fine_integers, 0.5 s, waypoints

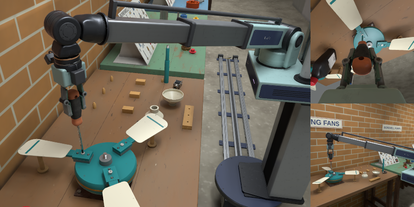R 759 685 1153, 0 0 -100, -53 -85 0, 34. Base. Camera 449 1321 1601, 11 -83 -54, -99 -14 2
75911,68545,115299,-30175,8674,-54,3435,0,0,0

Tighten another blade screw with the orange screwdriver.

75638,68235,115089,-20660,23677,38,2522,-1,-21,0
